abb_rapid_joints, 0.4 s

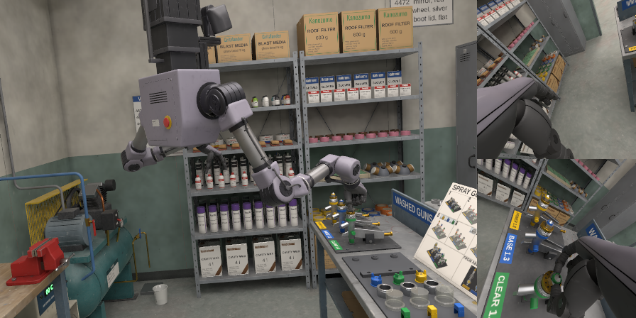R joints 11 19 93 31 -71 -21, 532 -349 139, -3 -1 -100, 93 36 -3, 6, tips 15 31 108, 22 61 110, 5 43 67, -11 40 59, -27 38 54. L joints -15 48 137 28 -76 34, 401 362 283, 0 0 -100, -100 0 0, 96, tips 15 12 123, 26 -105 124, 5 -106 125, -16 -106 122, -40 -102 103. Torso joints 654. Base. Camera -763 -1224 583, 63 76 -13, 76 -65 -8
T_ROB_R: MoveAbsJ [11.4,18.6,92.8,31.3,-70.7,-20.8], vmax, fine, tool0;
T_ROB_R: g_MoveTo 6.3;
T_ROB_R: Set_thumb [14.7,31.0,107.8];
T_ROB_R: Set_index [22.2,61.2,109.6];
T_ROB_R: Set_middle [5.0,43.4,67.0];
T_ROB_R: Set_ring [-11.5,40.1,58.9];
T_ROB_R: Set_little [-27.2,37.6,54.0];
T_ROB_L: MoveAbsJ [-15.4,47.7,137.1,27.7,-76.3,33.9], vmax, fine, tool0;
T_ROB_L: g_MoveTo 96.0;
T_ROB_L: Set_thumb [15.0,12.0,123.1];
T_ROB_L: Set_index [25.9,-105.4,124.4];
T_ROB_L: Set_middle [5.0,-106.2,125.3];
T_ROB_L: Set_ring [-16.1,-106.3,121.7];
T_ROB_L: Set_little [-39.7,-102.0,103.2];
Set_torso [654.1];
Set_base [0.0,0.0,0.0];

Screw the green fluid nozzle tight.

T_ROB_R: MoveAbsJ [10.3,4.6,91.5,-13.6,-71.2,31.4], vmax, fine, tool0;
T_ROB_R: g_MoveTo 0.0;
T_ROB_R: Set_thumb [17.3,44.0,101.7];
T_ROB_R: Set_index [21.2,46.5,101.4];
T_ROB_R: Set_middle [5.0,43.4,63.6];
T_ROB_R: Set_ring [-11.4,41.1,57.2];
T_ROB_R: Set_little [-27.2,38.7,52.2];
T_ROB_L: MoveAbsJ [-15.3,47.5,137.1,27.6,-76.3,33.8], vmax, fine, tool0;
